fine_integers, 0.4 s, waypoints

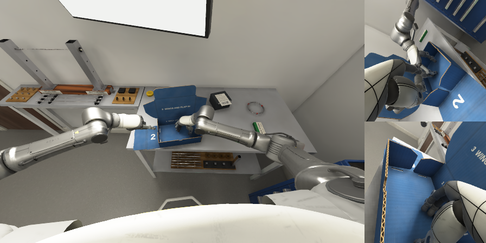R 562 -68 798, -1 1 -100, 53 85 0, 54, tips 13 16 134, 25 86 135, 7 85 135, -11 86 132. L 538 170 916, 41 -11 -91, 0 99 -12, 0, tips 28 -87 100, 31 -119 131, 5 -43 75, -11 -40 65. Base. Head -6 53. Camera 124 -8 1490, 60 -7 -80, -11 -99 0
56235,-6753,79836,-8641,-30129,-60,5402,1283,1553,13402,2481,8640,13538,658,8510,13499,-1150,8638,13157,53798,17040,91590,-341,27166,-1619,0,2767,-8694,9984,3133,-11902,13124,540,-4312,7528,-1091,-4026,6534,0,0,0,-1088,9234

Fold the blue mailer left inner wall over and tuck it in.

56144,-6852,78367,-8447,-30096,3,5222,1383,2302,13398,2478,8731,13565,558,9710,13799,-1147,8655,13159,53033,22421,88877,-3598,28408,-1139,0,2769,-8549,10159,3139,-11887,13131,631,-4311,7140,-1087,-4058,6347,-3,-15,-9,-1094,9233
